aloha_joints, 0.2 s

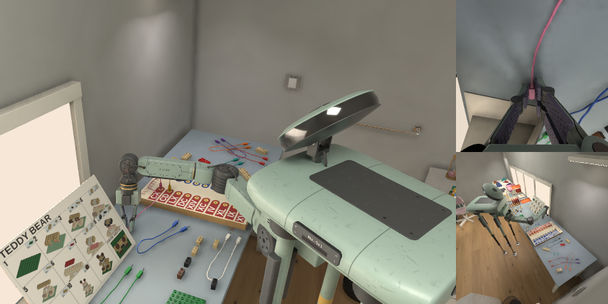R joints 16 88 -83 73 -79 95 96, 756 254 804, -20 15 -97, -61 -79 1, 11. Torso joints 591. Base. Camera -331 706 1749, 67 -57 -47, -61 -79 7
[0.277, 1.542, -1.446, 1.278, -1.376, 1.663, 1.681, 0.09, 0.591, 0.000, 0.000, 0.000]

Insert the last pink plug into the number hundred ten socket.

[0.281, 1.557, -1.435, 1.285, -1.368, 1.670, 1.682, 0.00, 0.591, 0.000, 0.000, 0.000]
